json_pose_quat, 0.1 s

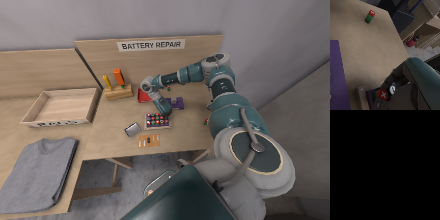R 418 -261 56, 0 1 -100, -96 -27 0, 9, tips 16 30 124, 16 62 126, 7 45 63, -10 42 56, -22 42 50. Base. Head -35 56. Camera 112 -45 656, 46 -31 -83, -57 -82 0
{"arm": {"position": [0.418, -0.261, 0.056], "rotation": [0.003, -0.797, 0.604, 0.002], "gripper": 0.009, "thumb": [0.016, 0.030, 0.124], "index": [0.016, 0.062, 0.126], "middle": [0.007, 0.045, 0.063], "ring": [-0.010, 0.042, 0.056], "little": [-0.022, 0.042, 0.050]}, "base": [0.000, 0.000, 0.000], "head": [-0.604, 0.979]}

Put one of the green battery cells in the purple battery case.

{"arm": {"position": [0.418, -0.261, 0.062], "gripper": 0.010, "thumb": [0.015, 0.029, 0.124], "index": [0.016, 0.062, 0.125]}, "head": [-0.601, 0.978]}
